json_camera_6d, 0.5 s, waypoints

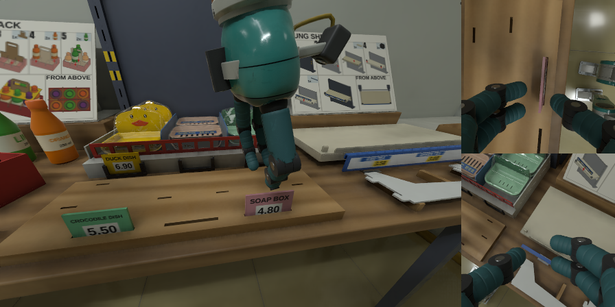R 324 -230 204, -38 56 74, 74 -30 60, 23, tips 0 -20 145, 12 19 146, -12 20 146. L 45 17 195, 19 83 53, 18 50 -84, 22, tips 0 20 146, 12 -19 147, -12 -20 146. Base. Head -7 26. Camera 174, 0 -90 -44
{"right": {"position": [0.324, -0.230, 0.204], "rotation": [-0.557, -0.774, 0.301, 0.740, -0.298, 0.604], "gripper": 0.023, "thumb": [0.000, -0.020, 0.145], "index": [0.012, 0.019, 0.146], "middle": [-0.012, 0.020, 0.146]}, "left": {"position": [0.045, 0.017, 0.195], "rotation": [0.966, -0.253, 0.054, 0.179, 0.504, -0.845], "gripper": 0.022, "thumb": [0.000, 0.020, 0.146], "index": [0.012, -0.019, 0.147], "middle": [-0.012, -0.020, 0.146]}, "base": [0.000, 0.000, 0.000], "head": [-0.129, 0.455]}

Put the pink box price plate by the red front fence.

{"right": {"position": [0.324, -0.230, 0.204], "rotation": [-0.557, -0.774, 0.301, 0.740, -0.297, 0.604], "gripper": 0.023, "thumb": [0.000, -0.021, 0.145], "index": [0.012, 0.020, 0.146], "middle": [-0.012, 0.020, 0.146]}, "left": {"position": [0.054, 0.056, 0.214], "rotation": [0.967, -0.249, 0.047, 0.171, 0.505, -0.846], "gripper": 0.022, "thumb": [0.000, 0.020, 0.146], "index": [0.012, -0.019, 0.147], "middle": [-0.012, -0.020, 0.146]}, "base": [0.000, 0.000, 0.000], "head": [-0.128, 0.455]}
